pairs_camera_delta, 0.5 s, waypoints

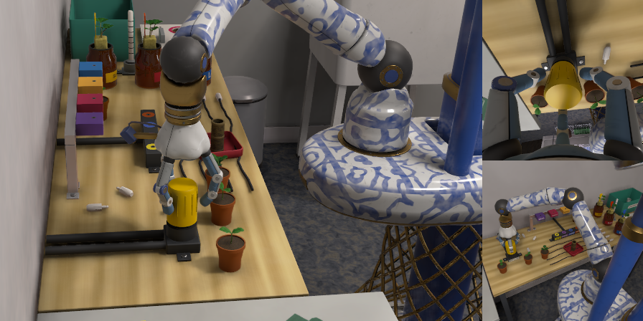R -103 64 1313, -5 89 45, 51 -37 78, 61, tips 0 -38 146, 34 19 147, -33 20 147. Camera 761, 5 -89 -46

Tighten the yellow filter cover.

position x=+0 y=+0 z=+0 grip=-9 thumb thumb_x=+0 thumb_y=+5 thumb_z=+0 index index_x=-4 index_y=-2 index_z=+0 middle middle_x=+4 middle_y=-3 middle_z=+0
